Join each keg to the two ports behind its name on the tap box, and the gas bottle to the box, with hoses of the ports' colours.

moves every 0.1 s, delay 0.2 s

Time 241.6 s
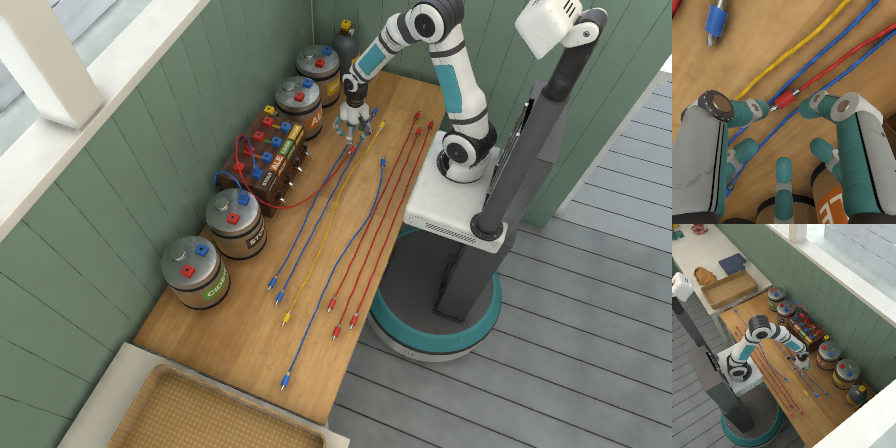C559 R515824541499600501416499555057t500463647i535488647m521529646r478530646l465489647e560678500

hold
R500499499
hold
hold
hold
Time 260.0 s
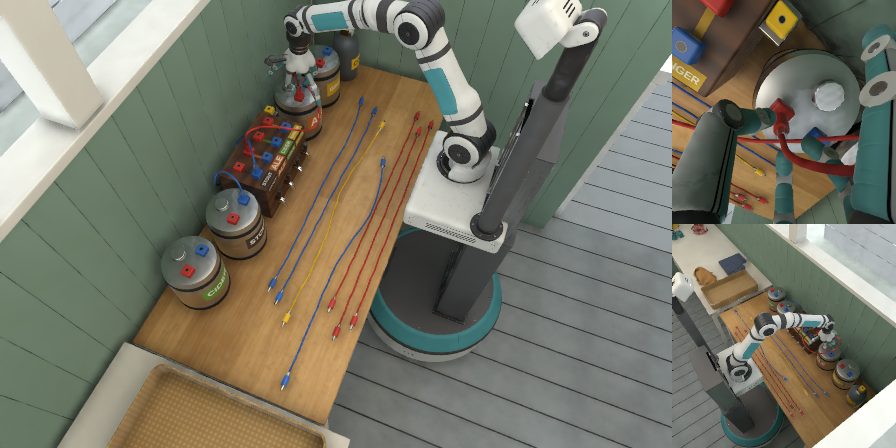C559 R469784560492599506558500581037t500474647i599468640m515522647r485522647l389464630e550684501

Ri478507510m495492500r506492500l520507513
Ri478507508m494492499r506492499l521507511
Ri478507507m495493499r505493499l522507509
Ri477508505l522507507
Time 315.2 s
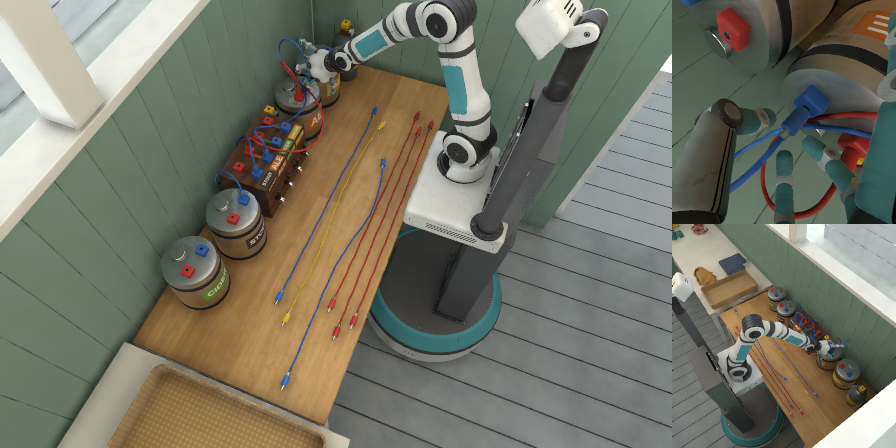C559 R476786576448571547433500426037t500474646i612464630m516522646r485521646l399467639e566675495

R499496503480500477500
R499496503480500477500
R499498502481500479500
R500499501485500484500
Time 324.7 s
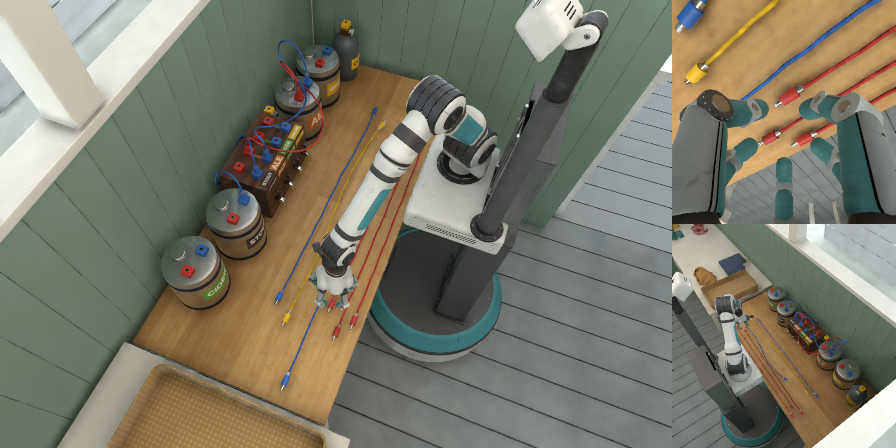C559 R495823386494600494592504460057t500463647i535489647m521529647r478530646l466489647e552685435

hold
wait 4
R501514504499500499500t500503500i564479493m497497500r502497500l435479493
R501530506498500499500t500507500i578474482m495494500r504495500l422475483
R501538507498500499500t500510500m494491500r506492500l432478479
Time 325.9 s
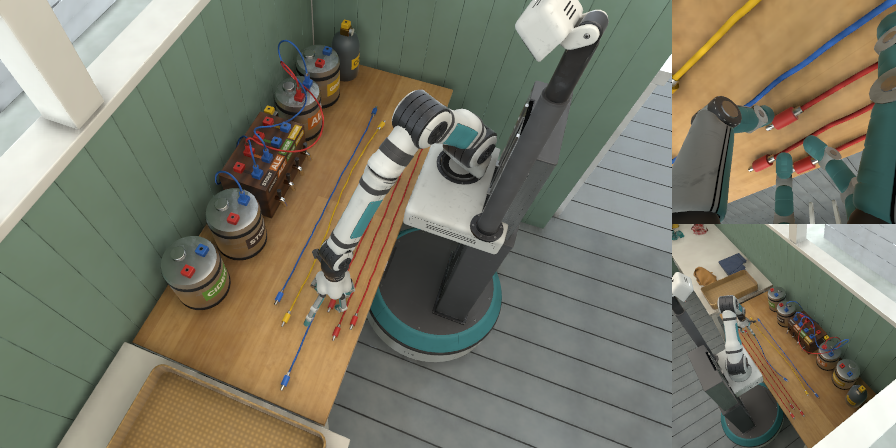C559 R495840388496600491592500460037t500474647i611464631m516521647r484522647l389464631e543694430

Rt500513494i497501503m493490495r507491495l502501502
Rt500501500i500500501m500500501r501498500l500499500
Rt500506498i498501502m497496498r503495498l502500502
Rt500494504i501500499m503504503r498503503l499499499
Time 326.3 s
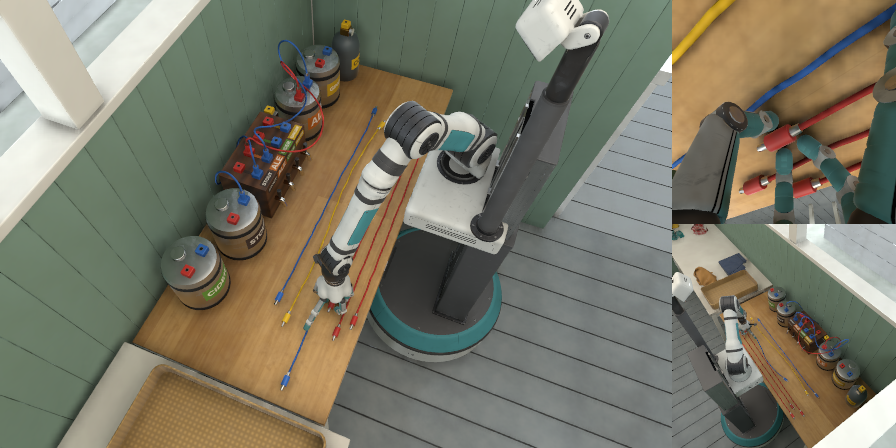C559 R496845388496599491592500460021t500483644i612464630m511515644r488516644l388464630e541697429

Rt500496502i501500499m503505503
Rt500496502m503504503r499501502
Rm502503502r502497501
Rr503496500
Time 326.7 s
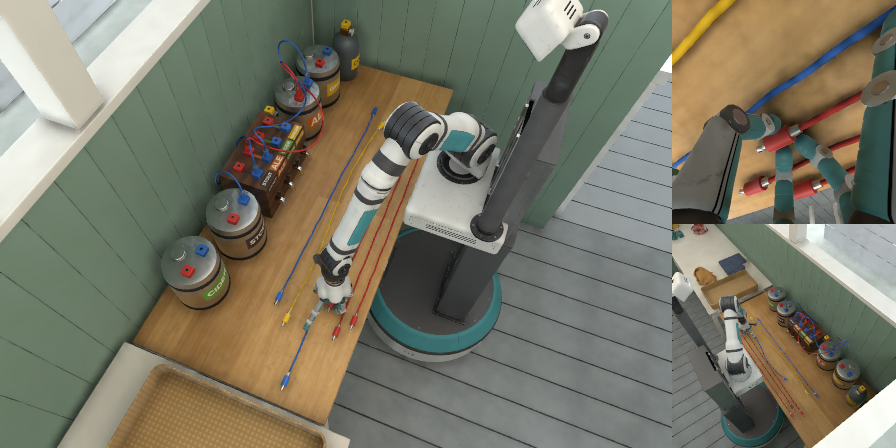C559 R496845388495599491592501460024t500480646i610464632m511515645r487517647l389464631e541697429

Rr504495499
Rr504495499
Rr503495499
Rr503496500
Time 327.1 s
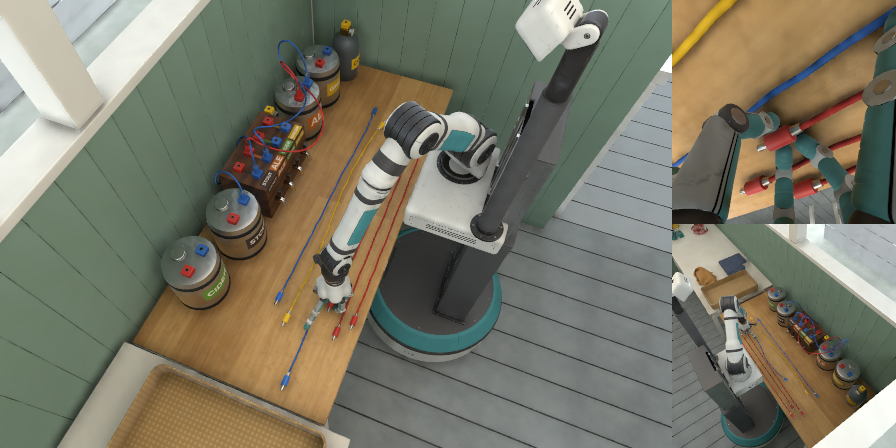C559 R495845388495599491592501460022t500479646i611464631m511515645r490514647l390464631e541697429

Rr503496500
Rt500510495i501500499m496495497r505493495l499500499
Rt500524485i498500501m488484489r512483486l501501501
Rt500534473i496501504m482476479r517476475l504502503
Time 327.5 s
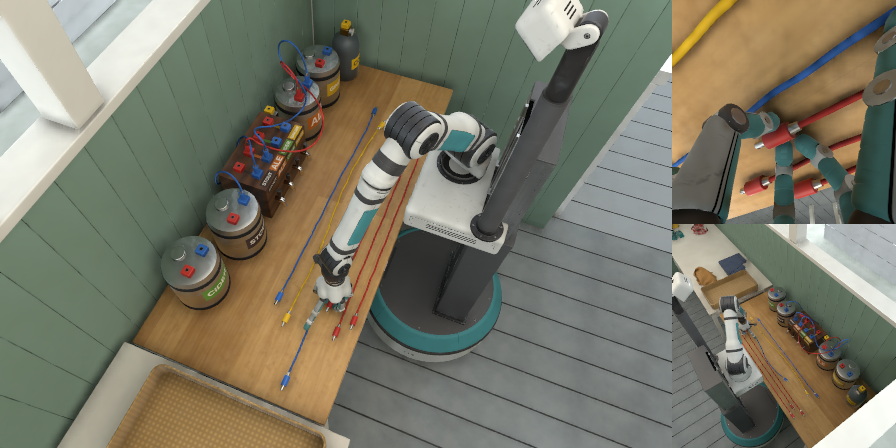C559 R496845388495599491592501460019t500479647i611464631m512515646r493510647l390464631e541697429

Rt500533474i494502505m484479481r518474474l506502505
Ri493503506m486480482r517474475l506502504
Rl503501502
R501499500499500500500l502500501
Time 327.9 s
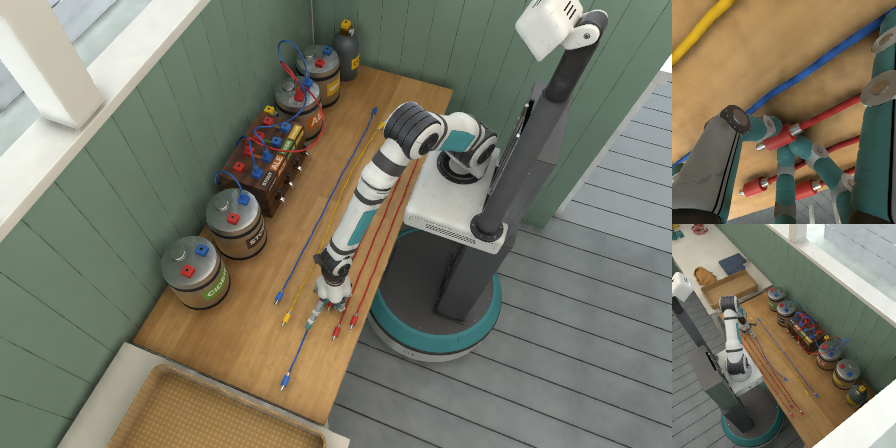C559 R496845388495600491592501460011t500483644i609464633m507511642r495510645l397467638e541697429

Ri492503506
hold
hold
R500500499
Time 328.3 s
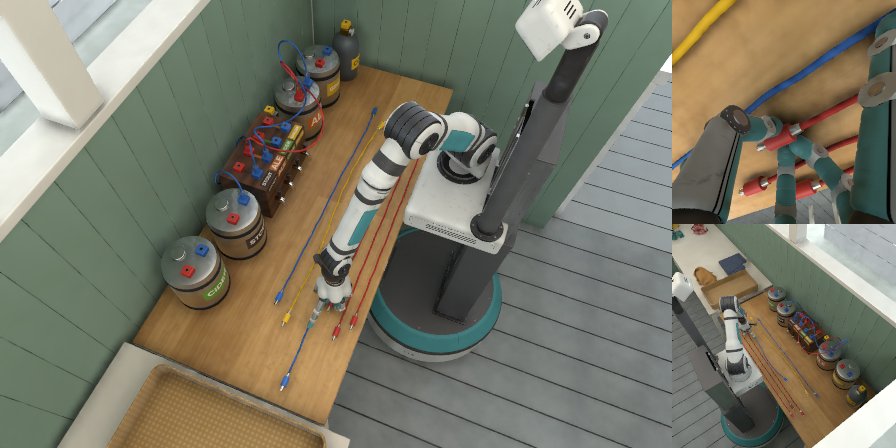C559 R496845388496600491592501460011t500483644i607465635m507511642r496510645l403468642e541697429

hold
hold
Rt500531476m486480483r516474476
R501500500t500523484i497501502m490486489r510481484
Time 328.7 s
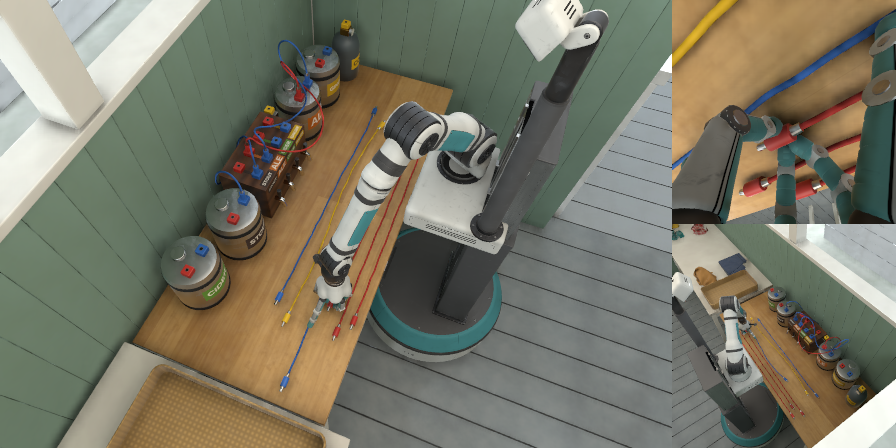C559 R496845388496600492592501460011t500483644i606465635m507511642r496510645l404468642e541697428

Rt500507496i502499498m499499499r499496496l490497493
Rt500494502i506498495m506508504r491508501l484495488
Rt500492502i506498494m508509504r490509501
Rt500491503i506498494m508509504r490509502l492498493
Ri503499497m506507503r495505501l494498494
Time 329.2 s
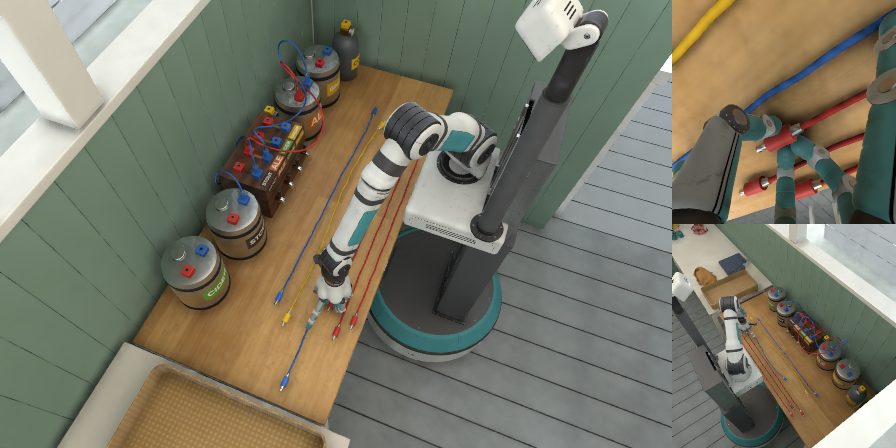C559 R496845388496600491592501460019t500481645i609464632m509514644r491514645l395466636e541697428

Rt500496502i501500499m506506503r499502501l496499496
Rm505506503r501500500l494498494
Rm505506503l494498494
Rl496499496
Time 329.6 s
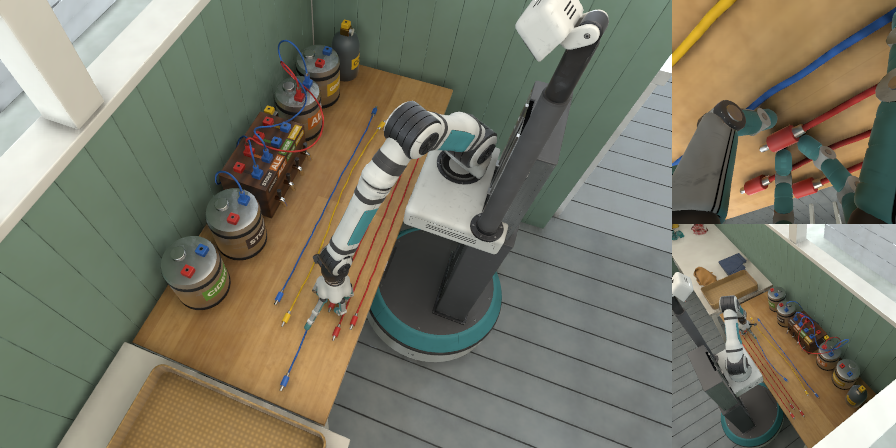C559 R496845388495599491592501460033t500475647i613463629m513519646r485520647l391465633e541697429

Rl496499496
Rm505505503
Rm505506503
Rt500499500
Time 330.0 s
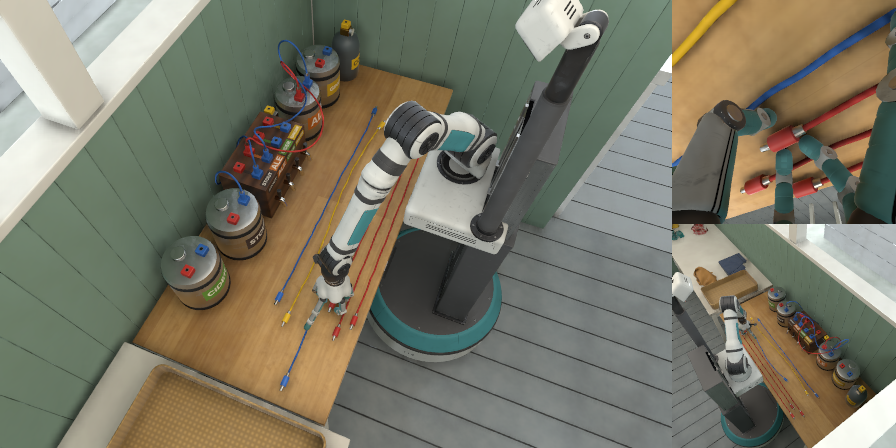C559 R495845388495599491592500460033t500475647i613464629m514519646r485520647l391464632e541697429

R502501501500502500500m505506504
R503501502500507500500
R504501503500509500500t500501500
R503501502500506500500
Rm506507504
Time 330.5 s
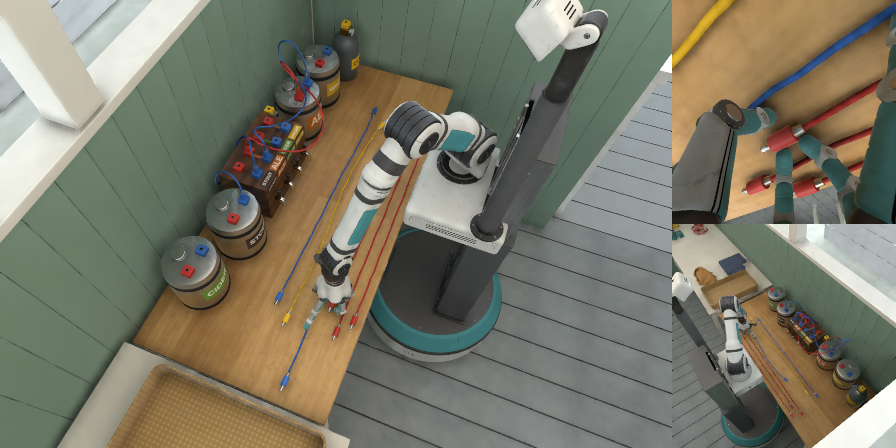C559 R496845388495599491589500454033t500474647i613464629m514518646r485520647l390464632e541696429

Rt500501500m506508504
hold
Rt500504500m500501502r502498500l497499497
Rt500506500m497497501r503496500
Rm497497500
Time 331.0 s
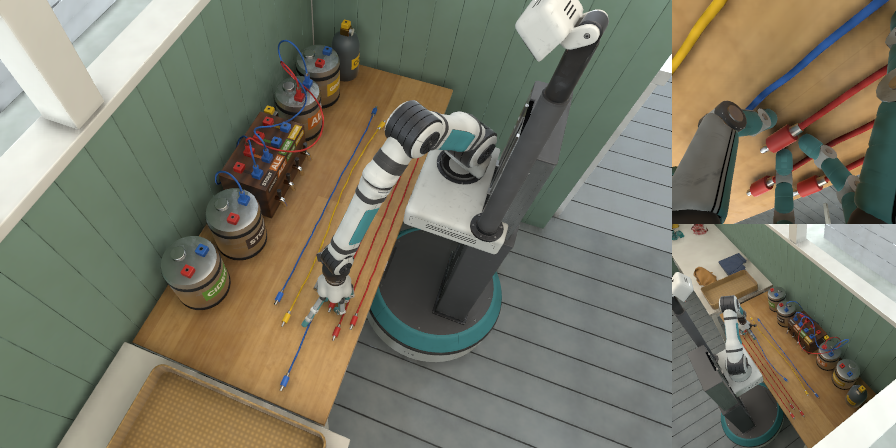C559 R496845388495599491587500451032t500475647i613464629m514518646r485520647l390464632e542696429

Rt500506500m497496500r503496500
Rt500506500m497496500r503496500
Rt500506500r503496500
R501501501t500504498m498498499r502497498
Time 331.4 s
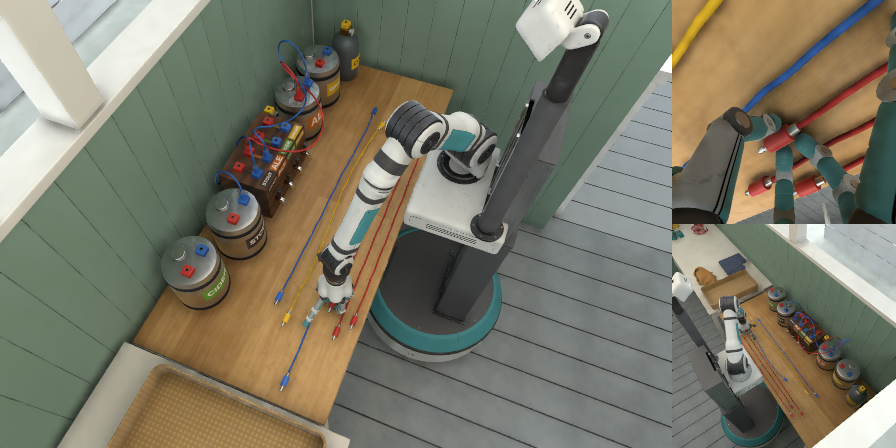C559 R496845388495599491587500451021t500482647i613464629m511514646r489516647l390464632e542696429

Rt500519488i498501502m491487491r510486490l499500499
Rt500531475i496501504m484478480r516476480l502500501
Rt500535469i494502505m482474475r518473476l505501504
Rt500534471i494502505m483474477r516474478l505502504
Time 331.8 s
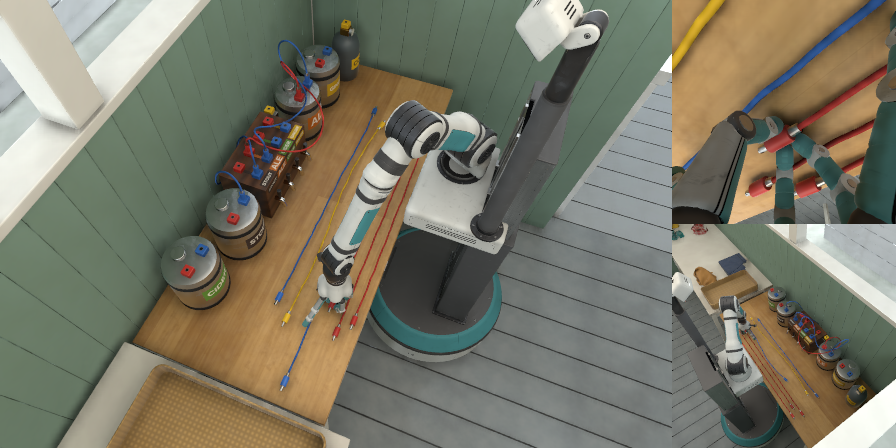C559 R496845388495599491587500451015t500485646i612464630m509513646r491514646l391465633e542696429

Ri494502505m484473477l504501503
Ri494502505l502501502
Ri494502504m485472477r515473478
Ri494502504
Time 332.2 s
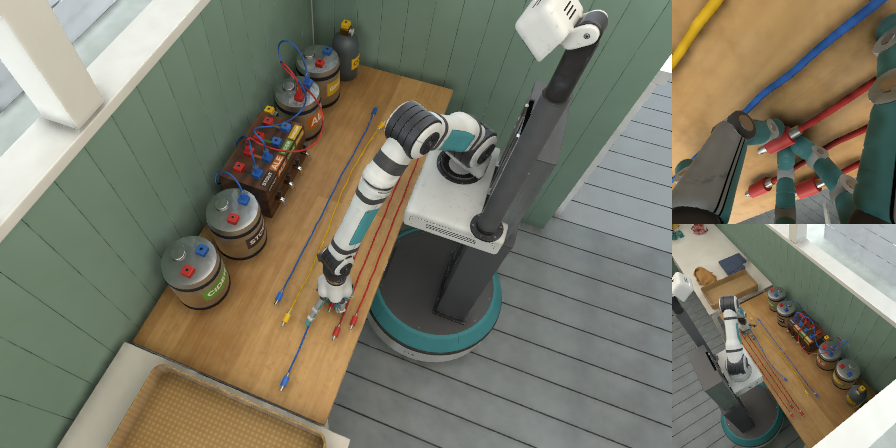C559 R496845388495599491587500451013t500487645i605466635m507513645r492514645l400467640e542696429

Ri494502504
Ri494502504l494498495
Ri495501503l493498494
Ri497501502l493498494
Rl492498492
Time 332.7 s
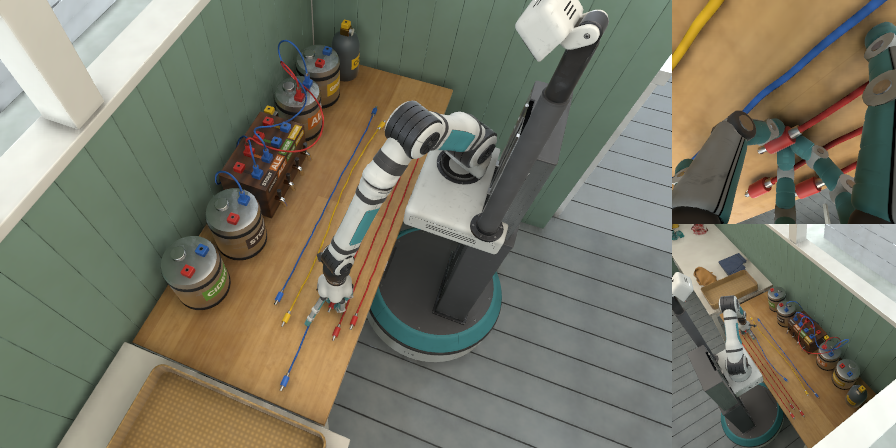C559 R496845388495599491587501451013t500487645i600468639m507513645r492514645l398467638e542696429

Ri499500501l494498494
Rr515473479
Ri499500500
hold
